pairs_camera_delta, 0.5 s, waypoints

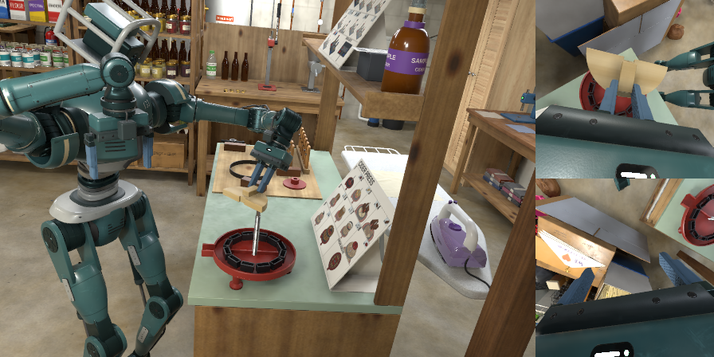R -317 -25 938, -10 91 41, 74 -21 64, 110. L -31 22 1219, -44 90 -7, -76 -33 57, 23. Base. Camera 798, 9 -91 -41

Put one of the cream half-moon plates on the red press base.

R: position x=+0 y=+0 z=+0 rotation rx=+0.4 ry=-0.6 rz=-0.5 | L: position x=+5 y=-13 z=+94 rotation rx=+3.4 ry=-32.6 rz=-14.0 grip=-23 | base forward=-1 left=+1 turn_left=+0.0
